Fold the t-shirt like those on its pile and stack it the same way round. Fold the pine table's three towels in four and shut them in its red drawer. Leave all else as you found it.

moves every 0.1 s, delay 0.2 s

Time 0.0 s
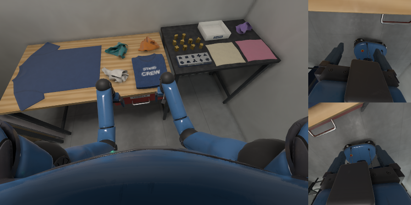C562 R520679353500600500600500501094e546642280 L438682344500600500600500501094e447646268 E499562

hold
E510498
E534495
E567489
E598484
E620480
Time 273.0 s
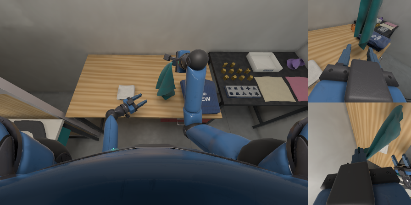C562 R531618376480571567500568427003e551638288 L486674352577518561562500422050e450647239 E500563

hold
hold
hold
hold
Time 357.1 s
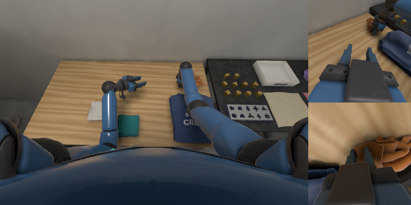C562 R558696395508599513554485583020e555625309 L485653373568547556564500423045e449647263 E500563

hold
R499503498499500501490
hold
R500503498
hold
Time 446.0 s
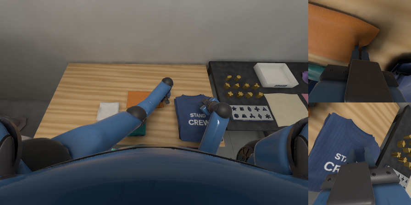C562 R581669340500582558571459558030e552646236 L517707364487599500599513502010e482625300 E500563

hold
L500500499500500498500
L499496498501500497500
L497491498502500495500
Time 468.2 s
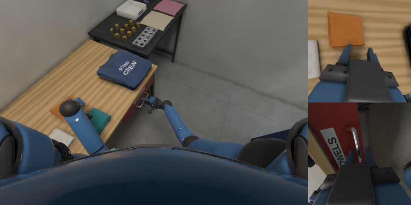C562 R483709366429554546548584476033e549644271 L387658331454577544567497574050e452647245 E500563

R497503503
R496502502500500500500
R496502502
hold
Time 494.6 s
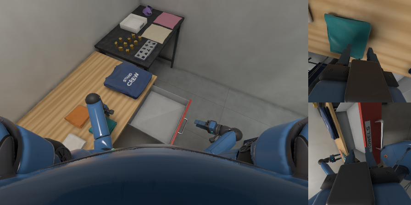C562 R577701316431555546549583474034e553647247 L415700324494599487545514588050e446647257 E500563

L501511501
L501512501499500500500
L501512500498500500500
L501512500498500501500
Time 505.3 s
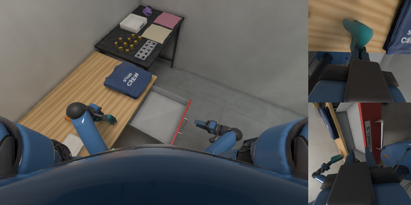C562 R577701316431555546549583474034e553647247 L420670320500596529545474585011e455647239 E500563

hold
hold
L506500499
L512500499
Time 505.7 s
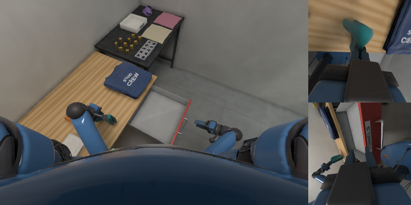C562 R577701316431555546549583474034e553647247 L420670320500596529545474585011e455647239 E500563

L519500498501501499500
L526500498501501498500
L531499498500500497500
L534500498500500497500
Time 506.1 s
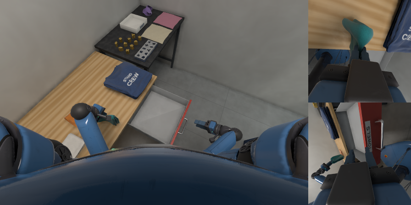C562 R577701316431555546549583474034e553647247 L428670320501595530546473585011e455646234 E500563

L534500500500501497500
L534500500500501497500
L535501501500501497500
L535501502501501497500
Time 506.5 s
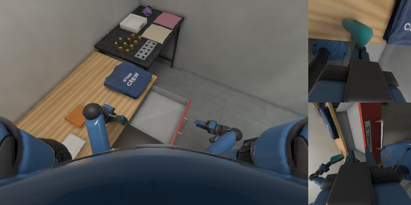C562 R577701316431555546549583474034e553647247 L444670319504596529545472585011e452645230 E500563

L534502502501500497500
L533503503500500497500
L533505505499501497500
L534508506500501497500
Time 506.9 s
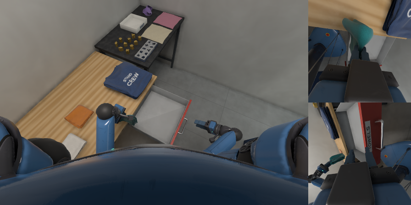C562 R577701316431555546549583474034e553647247 L459671320507595529544471585011e447645229 E500563

L533510506500500497500
L532510507500500497500
L529510507500501497500
L525510506500501497500
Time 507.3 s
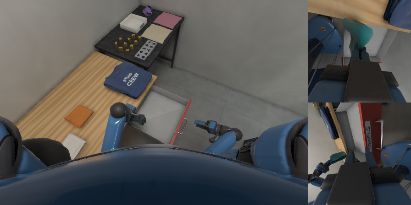C562 R577701316431555546549583474034e553647247 L474676323511595528544470585011e444646234 E500563

L519508505
L513505504500500499500
L506502502500500499500
hold
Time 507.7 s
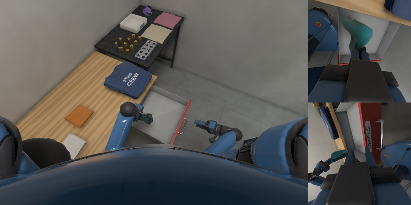C562 R577701316431555546549583474034e553647247 L483679325513595528543469585011e444647238 E500563

L500499500
hold
hold
hold
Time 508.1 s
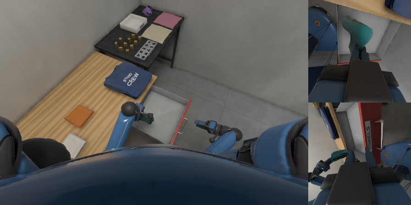C562 R577701316431555546549583474034e553647247 L483679325514595528543469585011e444647239 E500563

hold
hold
hold
hold
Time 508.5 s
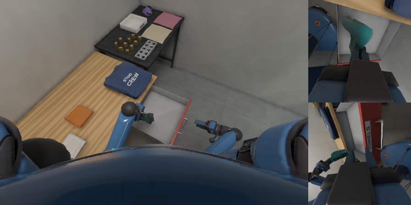C562 R577701316431555546549583474034e553647247 L483679325514595528543469585011e444647239 E500563

hold
hold
hold
hold
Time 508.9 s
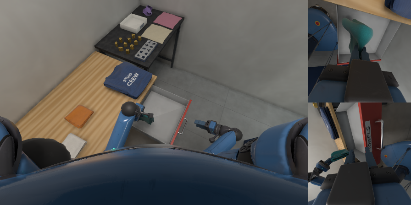C562 R577701316431555546549583474034e553647247 L483679325514595528543469585011e444647239 E500563

hold
R500502499 L500502500
R500507499e499508499 L500508500e500508500
R500515500e499517499 L500515500e500517501
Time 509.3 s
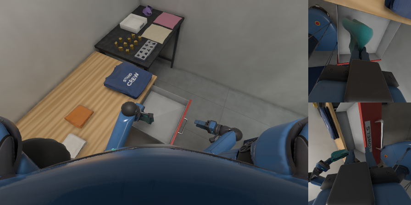C562 R577701316431555546549583474034e553647247 L483680325514595528543469585011e444647239 E500563

R500521500e500521500 L500521500e500521500
R500525500e501520501 L500525500e499520499
R500525500e501520501 L500524500e499520499
R500522500e500520500 L500521500e500520500
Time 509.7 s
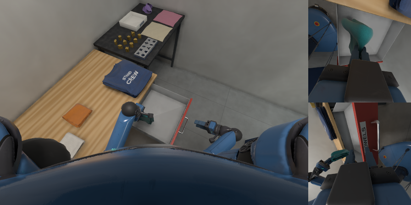C562 R577702316431555546549583474034e554647247 L483681325514595528543469585011e444647238 E500563

R500519500e500520500 L500519500e500520500
R500518500e499520499 L500518500e500520500
R500518500e499520499 L500519500e500520500
R500516500e499520499 L500516500e500520501
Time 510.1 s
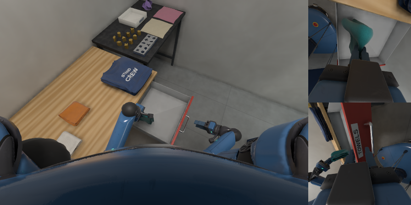C562 R577702316431555546549583474034e554647247 L483681325514595528543469585011e444647238 E500563

R500510500e498516499 L500509500e501517502
hold
L500500500
hold
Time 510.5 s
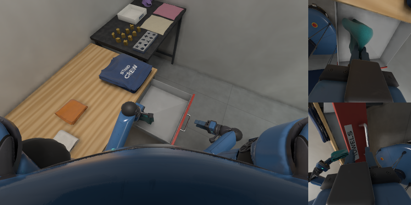C562 R577700316431555546549583474034e553647247 L483679325514595528543469585011e445647239 E500563

hold
hold
hold
hold
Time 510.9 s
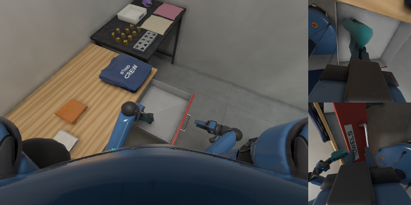C562 R577700316431555546549583474034e553647247 L483679325514595528543469585011e445647239 E500563

hold
hold
hold
L500503499498500501500
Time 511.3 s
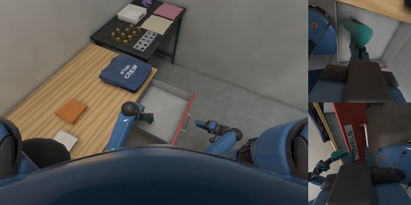C562 R577700316431555546549583474034e553647247 L483679325514595528543469585011e445647239 E500563

L500508499496500502500
L500513499494500503500
L499516499492500504500
L500518500490500504500
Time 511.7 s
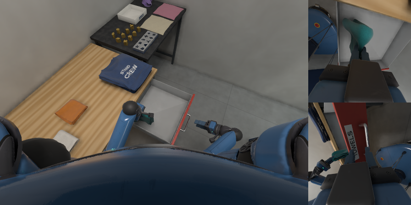C562 R577700316431555546549583474034e553647247 L483683325511597522544475586011e446647241 E500563

L500519501489500505500
L502517504490500505500
L504515507490500505500
L505514511490500505500
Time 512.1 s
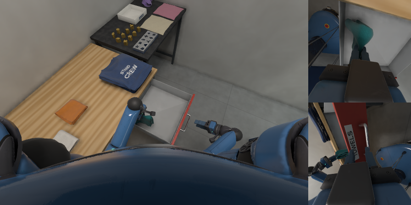C562 R577700316431555546549583474034e553647247 L483691326504600507545492589011e449648250 E500563

L507512513491500505500
L507511514492500504500
L507511514493500503500
L507511514494500503500
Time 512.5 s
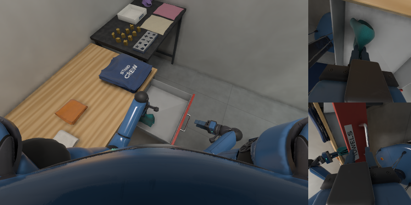C562 R577700316431555546549583474034e553647247 L486697331497600493545508589011e455646263 E500563

L507511513494500503500
L506510512495500503500
L506508511496500502500
L504505509496500502500
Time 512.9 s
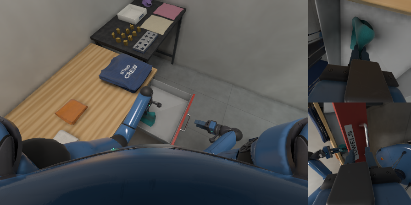C562 R577700316431555546549583474034e553647247 L489702337492598484545518588011e460644274 E500563

L503503506
hold
L500500500499500500500
hold
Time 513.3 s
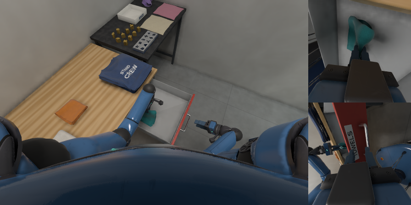C562 R577700316431555546549583474034e553647247 L490704340490598481544522587011e463642279 E500563

hold
L501502502
L503504505499500501500
L504507508
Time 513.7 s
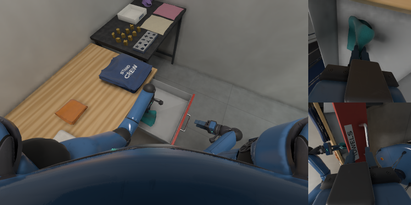C562 R577700316431555546549583474034e553647247 L490704340490597480544522587011e463641280 E500563

L505509510498500501500
L505512511498500501500
L506514511498500501500
L506515511498500501500
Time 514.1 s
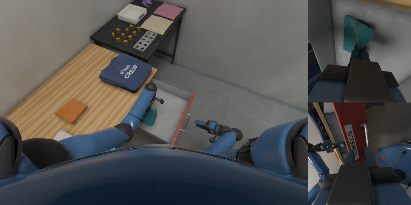C562 R577700316431555546549583474034e553647247 L493710345488597477544526586011e466638286 E500563

L505515511499501501500
L505516510
L505517509501500500500
L504516507
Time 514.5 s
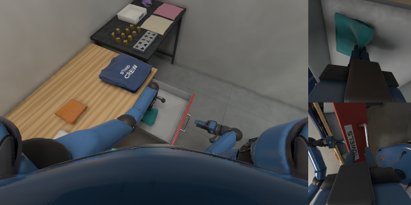C562 R577700316431555546549583474034e553647247 L495716349487596475544528585011e471632296 E500563

L503514506
L502511505501500499500
L501507503
L500504501
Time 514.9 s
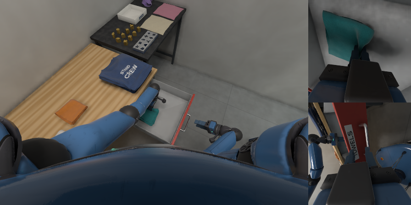C562 R577700316431555546549583474034e553647247 L496723352488596477544527586011e474625304 E500563

hold
hold
L499501499500500500515
L499500499500500500523
